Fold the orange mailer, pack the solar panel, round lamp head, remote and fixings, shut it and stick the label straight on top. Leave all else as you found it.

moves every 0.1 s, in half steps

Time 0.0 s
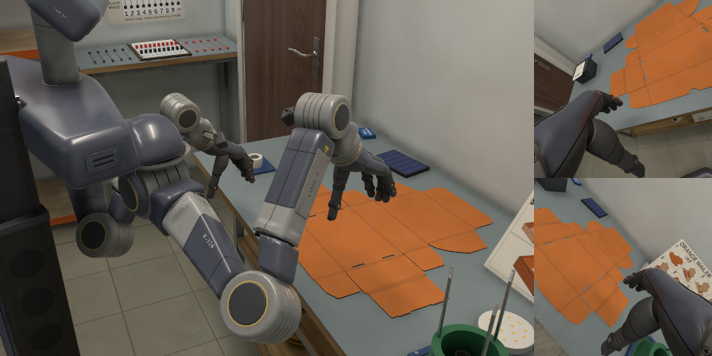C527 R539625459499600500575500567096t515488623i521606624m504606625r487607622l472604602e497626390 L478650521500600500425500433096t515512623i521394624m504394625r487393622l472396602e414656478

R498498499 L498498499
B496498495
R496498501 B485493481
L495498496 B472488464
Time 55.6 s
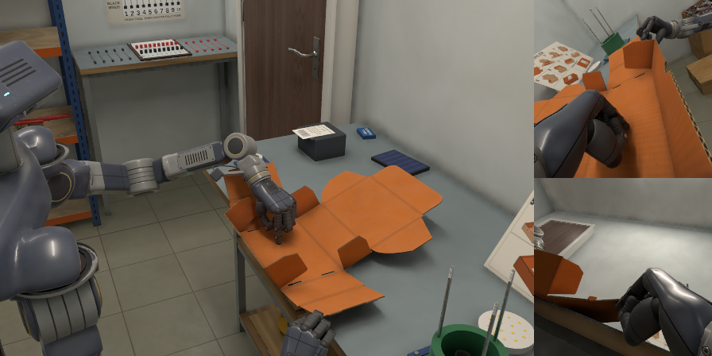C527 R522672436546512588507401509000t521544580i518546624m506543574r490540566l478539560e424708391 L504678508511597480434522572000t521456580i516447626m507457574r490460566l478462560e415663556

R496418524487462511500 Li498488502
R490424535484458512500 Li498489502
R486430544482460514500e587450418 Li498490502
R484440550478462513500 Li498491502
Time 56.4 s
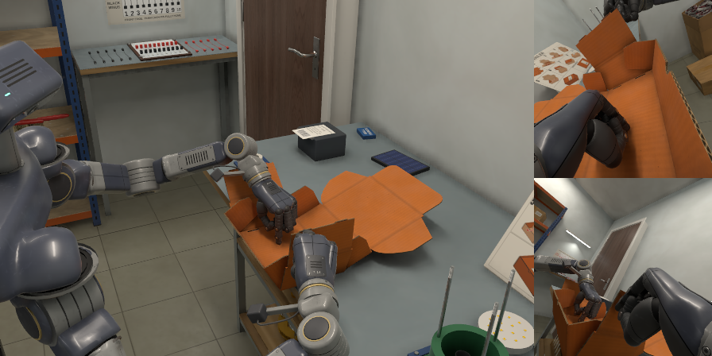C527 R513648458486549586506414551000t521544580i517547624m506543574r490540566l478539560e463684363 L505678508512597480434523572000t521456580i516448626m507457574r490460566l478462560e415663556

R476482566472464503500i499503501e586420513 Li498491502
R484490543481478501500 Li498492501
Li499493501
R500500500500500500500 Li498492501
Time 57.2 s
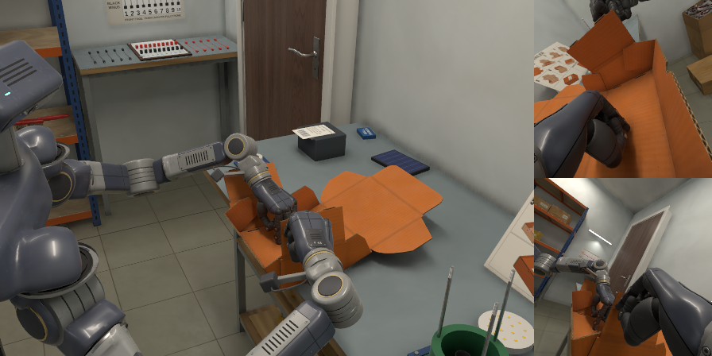C527 R510647465474558577499420560000t521544580i517549625m506543574r490540566l478539560e476672365 L505678507512597480434523572000t521456580i517450625m507457574r490460566l478462560e415663556

R511512466515518498500 Li499498500
R525522432532538498500
R527534418539546494500e384600499 Li500499500
R526542422536546491500e383592520
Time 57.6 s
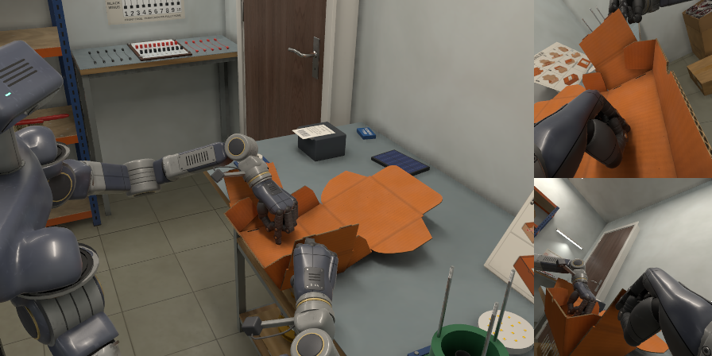C527 R516652451500539592510408539000t521544580i517549625m506543574r490540566l478539560e458688364 L505678507512597480434523571000t521456580i517451625m507457574r490460566l478462560e415664556

R521540423522540496500i500499500e402566525
R519532424506532502500e429534510
R512510433481520509500e472490465
R507486446460510518500e513446423
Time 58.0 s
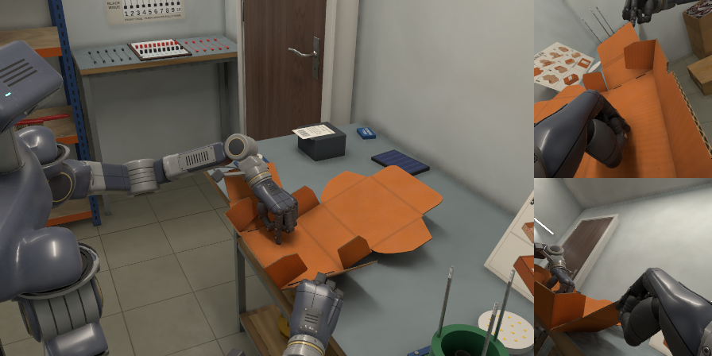C527 R520657435518542589521410539000t521544580i517548625m506543574r490540566l478539560e442696364 L505678507512597480434523571000t521456580i517451625m507457574r490460566l478462560e415664556

R502456484448502517500
R497434526443500511500e586380420
R491428554449502513500e595368447
R490434566459508520500
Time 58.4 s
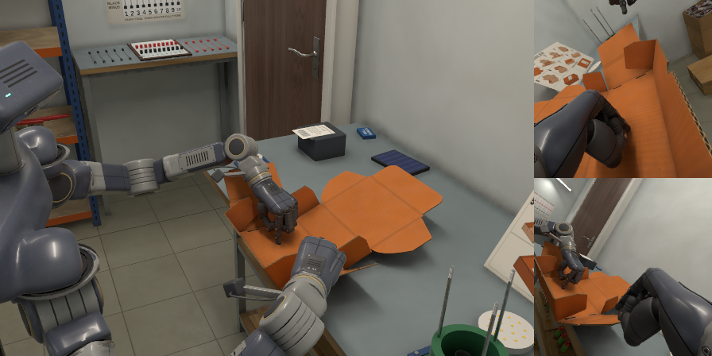C527 R519644440512575565531435570000t521544580i517548625m506543574r490540566l478539560e458671347 L505678507512597480434523571000t521456580i517451625m507457574r490460566l478462560e415664556

R490456568477516531500
R488480567495526540500
R486492565506534547500e526424497
R486496567507536550500
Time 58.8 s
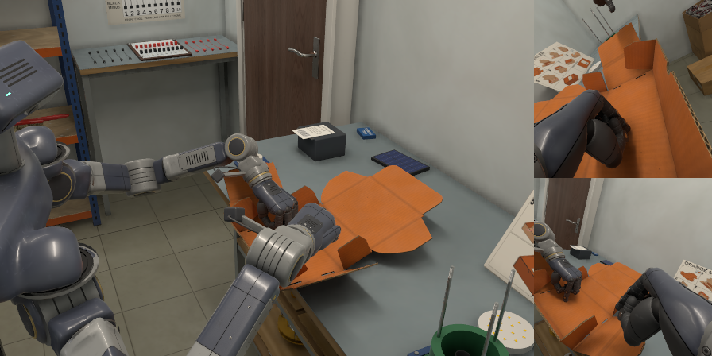C527 R516640455499580560563454563000t521544580i517548625m506543574r490540566l478539560e469649345 L505678507512597480434523571000t521456580i517451625m507457574r490460566l478462560e415663556

R486496567509536550500
R485496562510534548500
R491498539506522531500
hold
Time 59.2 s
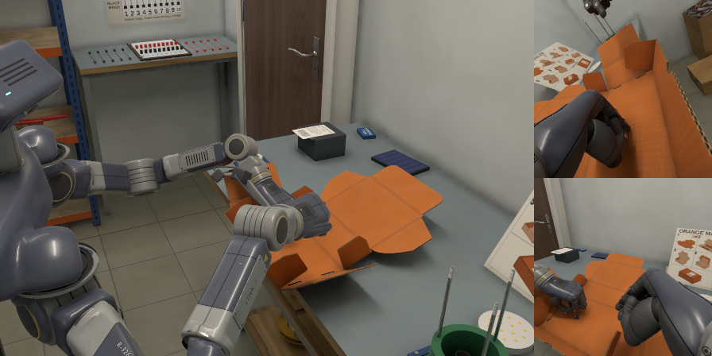C527 R514640465490576565584472546000t521544580i517548625m506543574r490540566l478539560e476635349 L505678507512597480434523571000t521456580i517451625m507457574r490460566l478462560e415663556

R499500502499502502500
Re501492498
hold
hold
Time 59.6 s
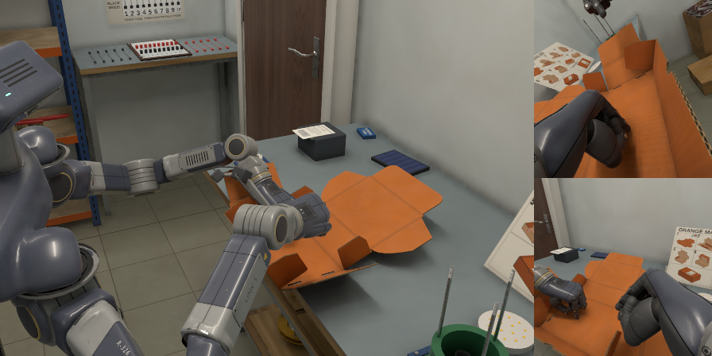C527 R514640465490576564584472546000t521544580i517548625m506543574r490540566l478539560e476634349 L505678507512597480434523571000t521456580i517451625m507457574r490460566l478462560e415664556

hold
Rt499500508i499511503m500501504r500500501
Rt496489530i498537503m499510522r500499511l500499504 Li499498501
Rt496463541i501564493m497542539r498521540l499505526
Rt496433525i502566481m498573531r496565546l495538544 Li500499500
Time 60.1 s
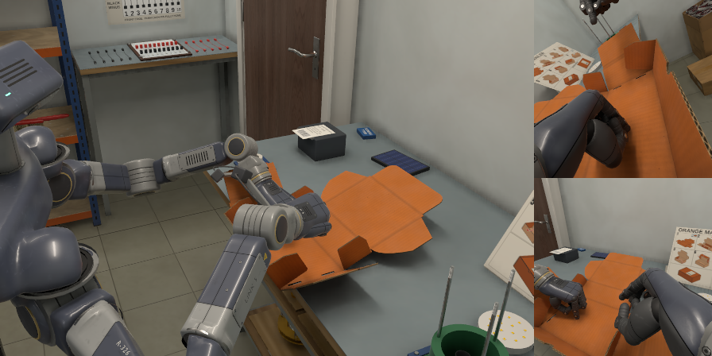C527 R514640465490576564584472546020t518533610i516583629m505555599r490540583l480538569e476634349 L505678507512597480434523571000t521456580i517450625m507457574r490460566l478462560e415663556

Rt497432498m499571512r496585525l488574527
R500500500t497457487i504519487r500564500l493579496
Rt498481488i504508493m500520493 Li499497501
Rt500490492m500508496r501512493l502518485
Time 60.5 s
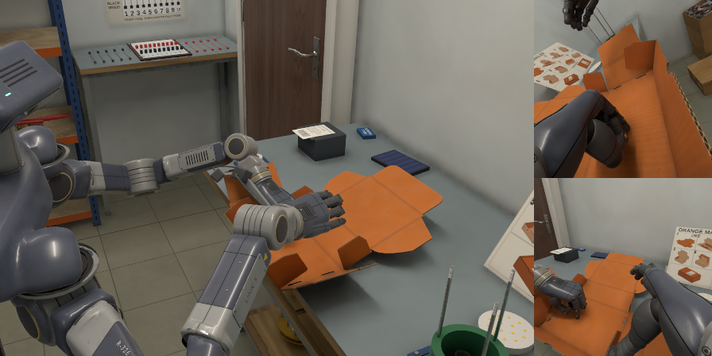C527 R514640465490576564584472546096t514467611i520628609m504626611r487623608l468620589e476634349 L505678507512597480434523571000t521456580i517450625m507457574r490460566l478462560e415663556

Rl501505494 Li500502500
R498502501
R488522515501504496500l500501499
R473548532503506490500r500501500 Li500502499
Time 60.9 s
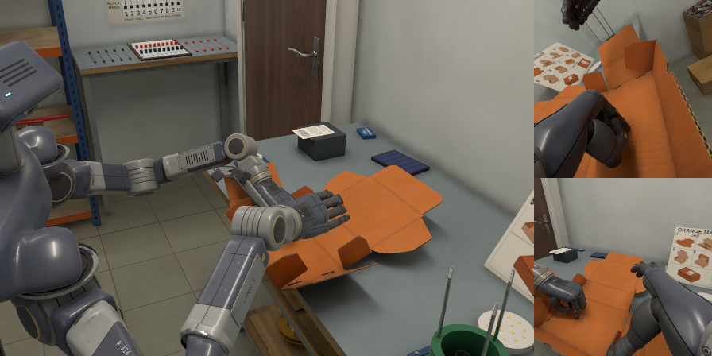C527 R513642467491576565585471545096t515463606i521630607m504630608r487630604l469625583e476634349 L505678507512597480434523571000t521456580i517450625m507457574r490460566l478462560e415663556

R464558540504506486500 Li500503499
R464558540504508485500
R471556538504508486500 Li500501500
R482552535503506490500e515570535 Li500504499
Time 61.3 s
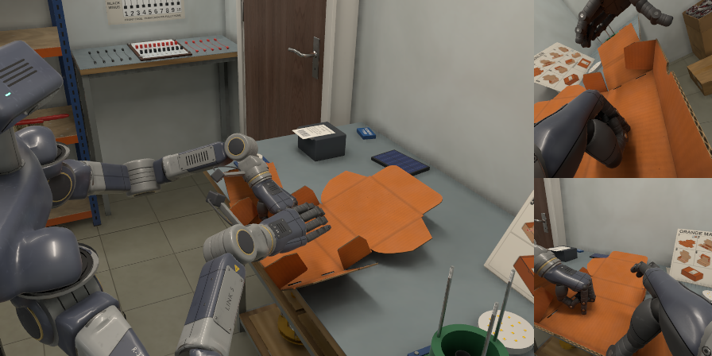C527 R507653474501574567583462540096t515463606i521630607m504630608r487631604l469625583e479645354 L505678507512597480434523571000t521456580i517451625m507457574r490460566l478462560e415663556

R505544528502504492500e510548530
R527532524e509526519
R536510518501500498500e512504518 Li501504499
R539494517499500496500 Li501505498
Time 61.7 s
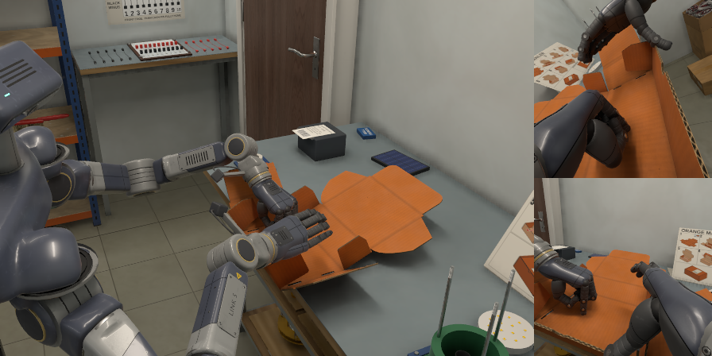C527 R510660480505573568583459538096t520463606i521630607m504630608r487631604l469625584e482650358 L505678507512597480434523571000t521456580i517451625m507457574r490460566l478462560e415664556

R542492522502502492500t495501500
R540492519502502492500t493501500 Li500503499
R526498511t493501500
R509500505
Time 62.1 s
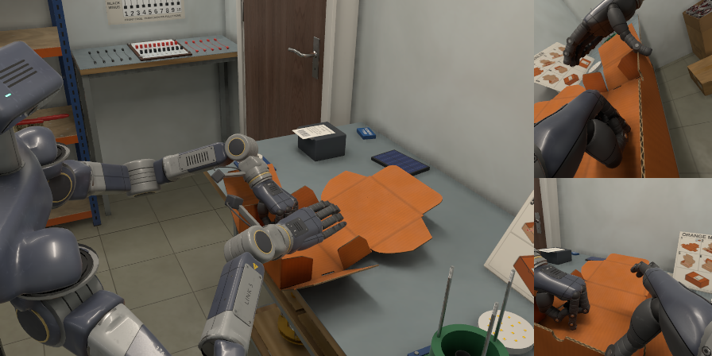C527 R516658484507573568582457538096t517463605i521630607m504630608r487631604l469625584e484648362 L505678507512597480434523571000t521456580i517452624m507457574r490460566l478462560e415664556

R493498494502502499500t494502501
R480494488501500502500t494502501
R478484488500496515500e495466480
R488476492500494529500
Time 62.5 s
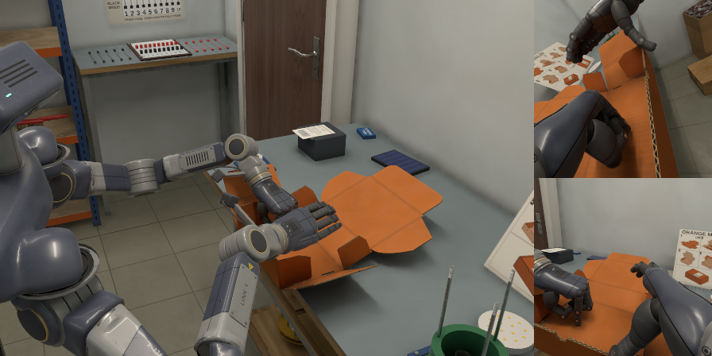C527 R513656482503573568584461538096t511465606i521630607m504630608r487631604l469625584e484646360 L505678507512597480434523571000t521456580i517452625m507457574r490460566l478462560e415664556

R520486510497496534500t503499500
R555504526492498535500t504499500
R572514534492500537500
R574514533492500537500
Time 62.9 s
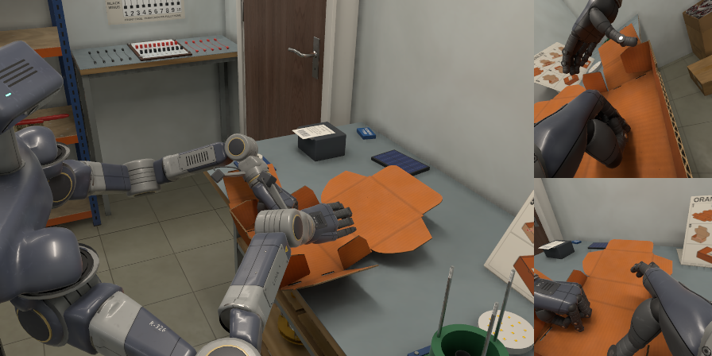C527 R522656486481573565590488541096t514464606i521630607m504630608r487631604l469625584e489636366 L505678507512597480434523571000t521456580i517452625m507457574r490460566l478462560e415664556

R568514531493500533500e530502566
R557518526495500528500e523508560
R535526516495500517500e514514541 Li500502499
R512530508497500510500e504514516
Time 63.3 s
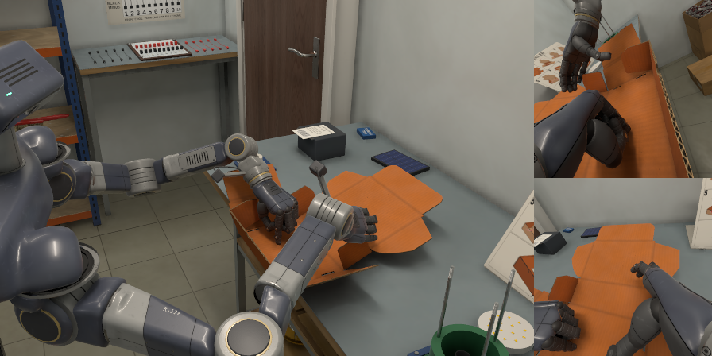C527 R534661491465571561590509542096t515464606i521630607m504630608r487631604l469625584e494638379 L505678507512597480434523571000t521456580i517452624m507457574r490460566l478462560e415663556

R494528498 Li500501500
R483520493
R474502489501502498500
R467486485501500496500 Li500503499
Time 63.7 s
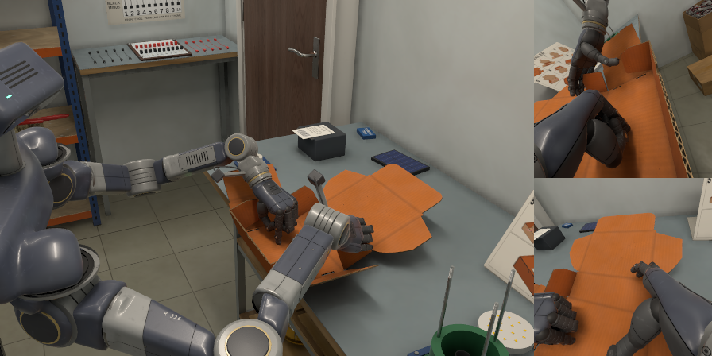C527 R532665490464570561590510542096t515464606i521630607m504630608r487631604l469625584e493640376 L505678507512597480434523571000t521456580i517451625m507457574r490460566l478462560e415664556

R463482484502500494500
R461482483504500495500e489488472 Li501504498
R459488483503500497500r500499501e486486467
R457494482501500496500e486492469
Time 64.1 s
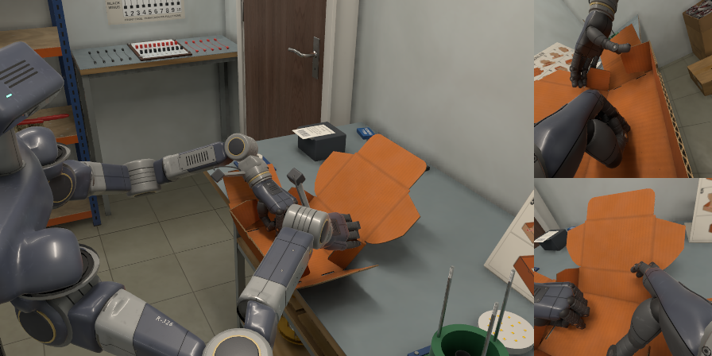C527 R523661486467570563591505541096t515464606i521630607m504630608r488632604l469625583e490637369 L505678507512597480434523571000t521456580i517451625m507457574r490460566l478462560e415664556

R457498482r500498501e487498473 Li501506498
R459502483501500498500r499498501e485502471 Li501505498
R461508483e486504475
R465512484502500499500l501500500e485506477 Li501507497
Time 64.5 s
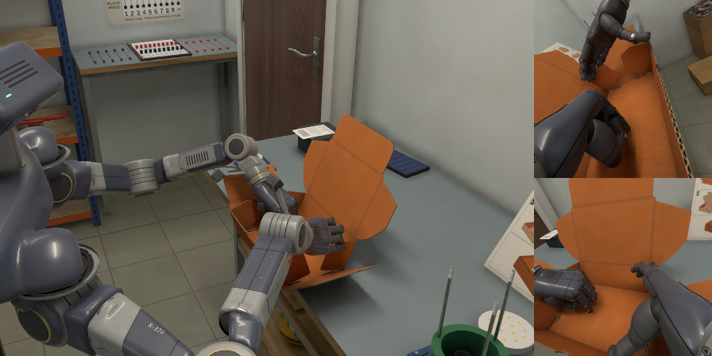C527 R514661482469571563591503541096t515464606i521630607m504630608r489631604l469625583e487637363 L505678507512597480434523571000t521456580i517451625m507457574r490460566l478462560e415664556

R471516486r498499501 Li501506498
R477518487500500500500
R485516494501500496500l501499501 Li501507498
R494512498504500493500r497499501 Li501508497
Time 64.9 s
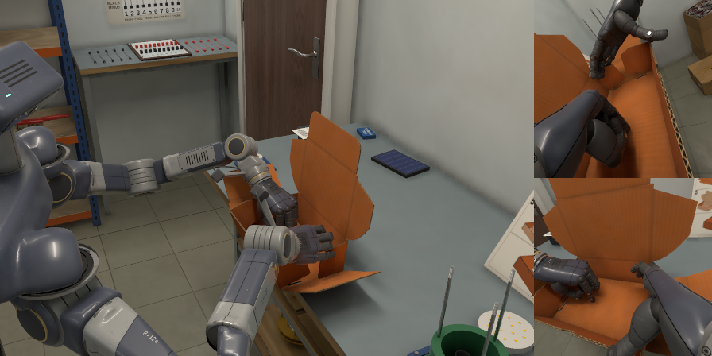C527 R509664479471571564591499542096t515464606i521630607m504630608r489631604l469626582e484639359 L505678507512597480434523571000t521456580i517451625m507457574r490460566l478462560e415664556

R498508499504500495500r496499501l501498502 Li501507497
Rl501498502 Li501507498
Rl501498503 Li501507497
Rr495499501l502498503 Li501505498
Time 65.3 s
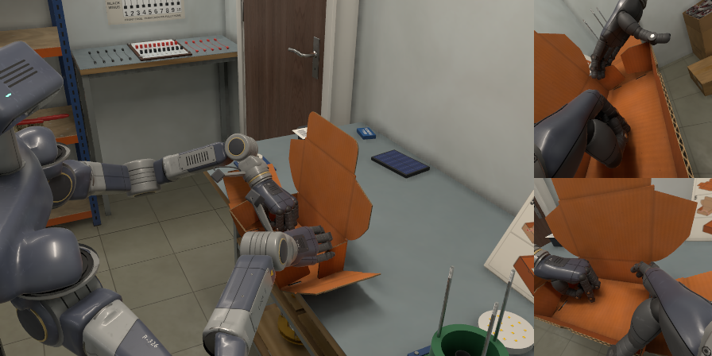C527 R509665479473571565591495542096t515464606i521630607m504630608r489631604l469626582e483640358 L505678507512597480434523571000t521456580i517451625m507457574r490460566l478462560e415664556

Rt495502503l501497503 Li501506498
Rt489512510 Li501505498
Rt490521513r496500500 Li501506498
Rt488520510 Li501506498
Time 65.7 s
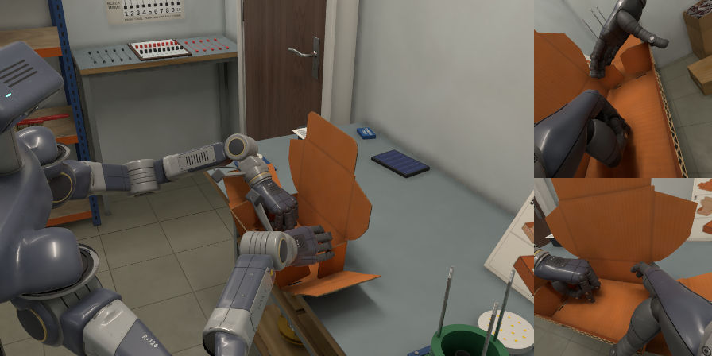C527 R509665479473571565591496542096t507473615i521630607m504630608r488630605l468625583e483640358 L505678507512597480434523571000t521456580i517452624m507457574r490460566l478462560e415664556

Rt491526508l502499502 Li501505498
Rt490525505 Li501506498
Rt492520502 Li501505498
Rt493508500r496499501l503497503
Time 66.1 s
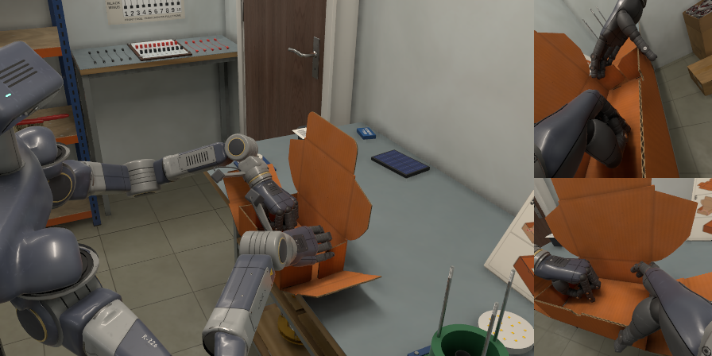C527 R509665479473571565591496542096t496499622i521630607m504630608r488631604l468626583e483640358 L505678507512597480434523571000t521456580i517452624m507457574r490460566l478462560e415664556

Rt496503499r495500501l504497504
Rt498503500r495500500 Li501504499
R504504501
hold
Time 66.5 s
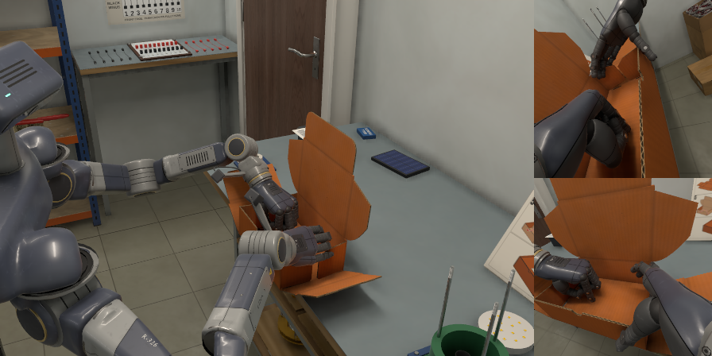C527 R508664479473571565591496542096t496499622i521630607m504630608r488630605l469625584e483640358 L505678507512597480434523571000t521456580i517452625m507457574r490460566l478462560e415664556

hold
L496492501
L493460504i500505498
L484420520502494499500i500502499
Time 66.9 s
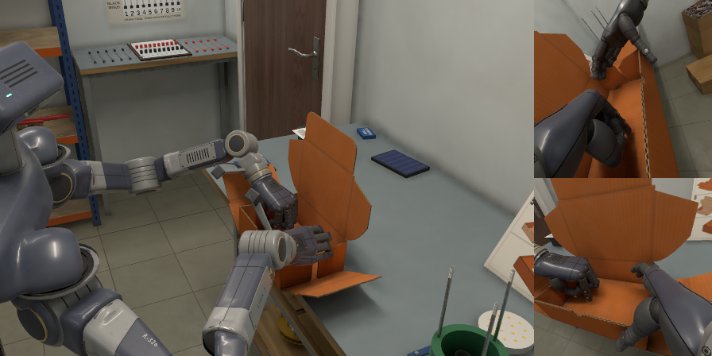C527 R509665479473571565591496542096t496499622i521630607m504630608r488630605l469625584e483640358 L505675508510598481434521572000t521456580i518455623m507457574r490460566l478462560e416661556

L470400540505488497500i500499500e483446531
L466394549505486495500e476440533
L465400553502486492500e472454527
L456434577492484483500e439504527
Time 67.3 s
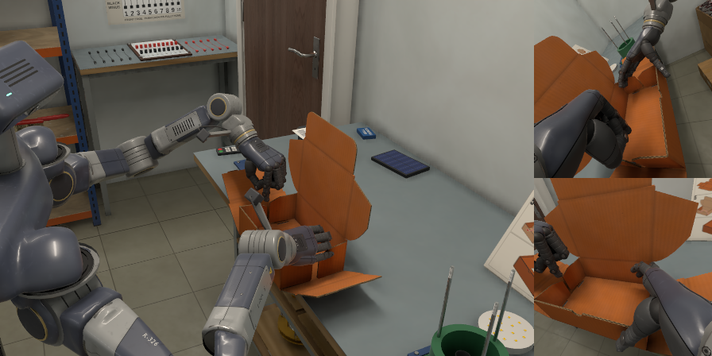C527 R509664479473571565591496542096t495499622i521630607m504630608r488630605l469625584e483639358 L498652518516597485428522565000t521457580i518456623m507457574r490460566l478462560e411650563

L445470603480482474500e408558518
L441484617475482468500e401580504
L441486618477482465500e413576491
L442488615477484465500e427572480
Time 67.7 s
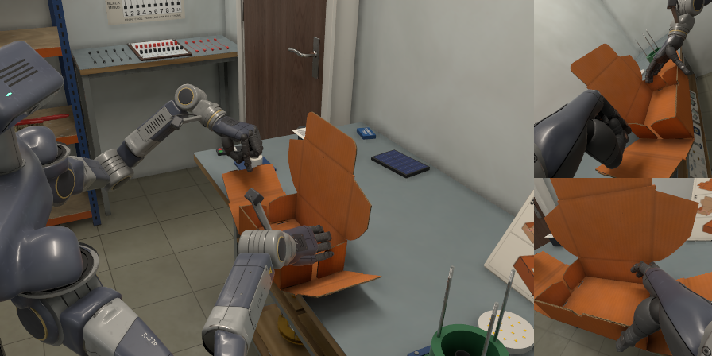C527 R508664479473571565591496542096t495499622i521630607m504630608r488630605l469625584e483640358 L487646542541587474428549549000t521457580i518456623m507457574r490460566l478462560e391665565

L446488606477484469500e446558477
L468494564486490482500e473532484
L491498518
hold
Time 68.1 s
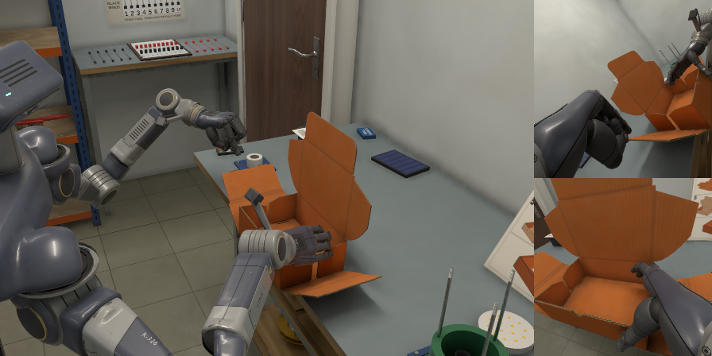C527 R508664480473571565591496542096t495499622i521630607m504630608r488630605l469625584e483640358 L480644557556576468434565537000t521457580i518456623m507457574r490460566l478462560e383673561

L501500496
hold
Li499495502
Lt500499507i498487504m499500504
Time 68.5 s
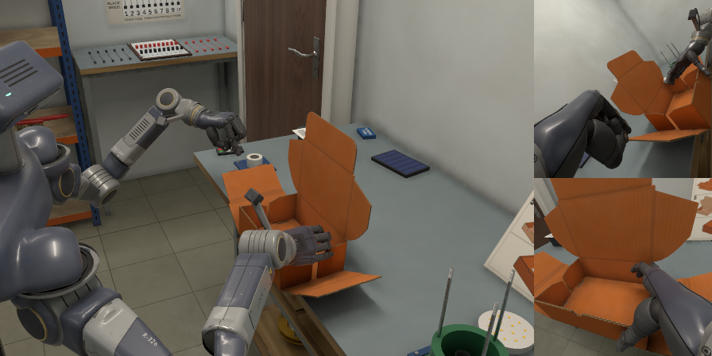C527 R509664479473571565591496542096t495499622i521630607m504630608r488630605l469625584e483640358 L480644557556577468433564538000t521456581i518454624m506457574r490460566l478462560e383673561

Lt498507527i498470505m499498520
Lt495530542i503456503m498478542
Lt494553533i506456498m500445544
Lt496548515i505471497m501447528l501499500
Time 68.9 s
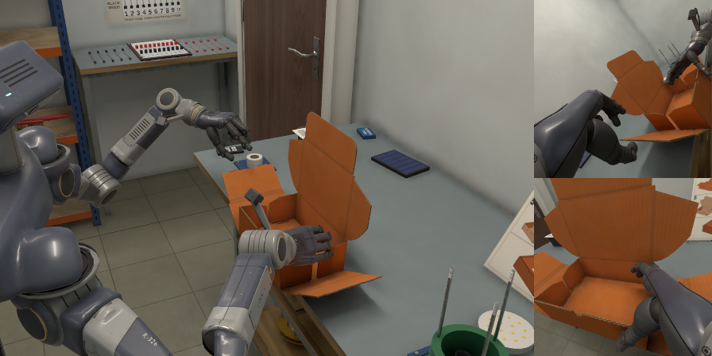C527 R509664479473571565591496542096t495499622i521630607m504630608r488630605l469625584e483640358 L480645557556577468433564538065t516494625i520408628m505421623r490460566l478462560e383673561

Lt499527501i505481496m502462508
Lt500510498m501483500
Li502494498
hold
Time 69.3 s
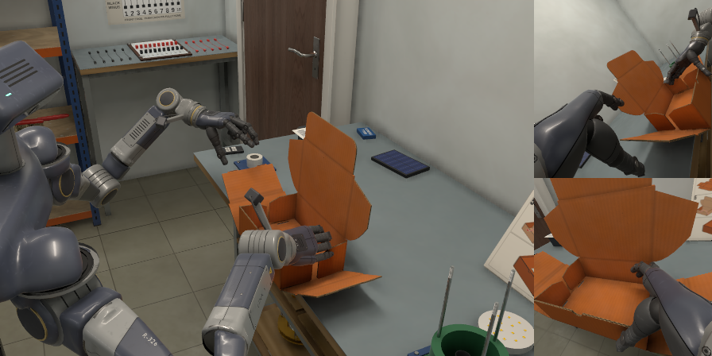C527 R509664479473571565591496542096t495499622i521630607m504630608r488630605l469625584e483640358 L480644557556577468433564538096t515512623i524396625m506394625r490460566l479461560e383673561

hold
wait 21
L483536518496502493500t500487502i500507501m500507500
L466574534492504485500t500483502i500512501m500512500
L465586536488504482500t500485501m500512500
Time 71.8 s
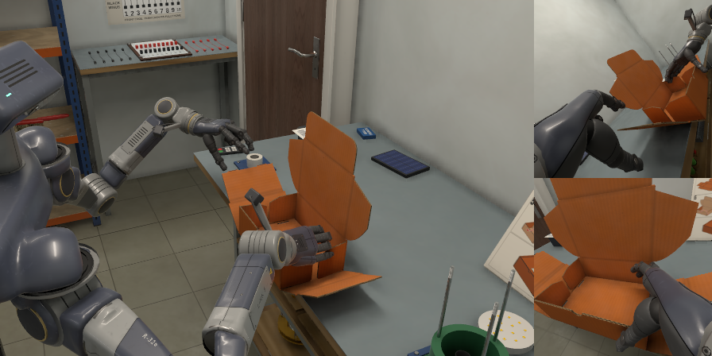C527 R509664479473571565591496542096t495499622i521630607m504630608r488630605l469625584e483640358 L476652560559572465437569536084t515502625i524404627m506401625r490460566l479461560e381680557

L474580526490506485500t500489500m500512500e486546461
L489566509494506490500t500489500i500506499m500512500
L502552492501506498500t500493500i500509499m500512500
L511534476503506505500t500495500i500509500m500511500
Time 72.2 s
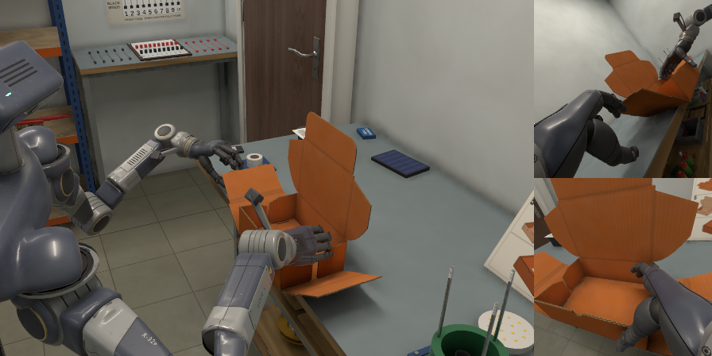C527 R509664479473571565591496542096t495499622i521630607m504630608r488630605l469625584e483640358 L473666564564565459445576535061t515489625i524412626m506414625r490460566l479461560e379688549

L518518465504504507500t500497500i500510500m500505500
L524502459499508498500i500505500m500504500
L529488456491514487500t500497500i500505500
L531474455486518482500t500499500i500502500
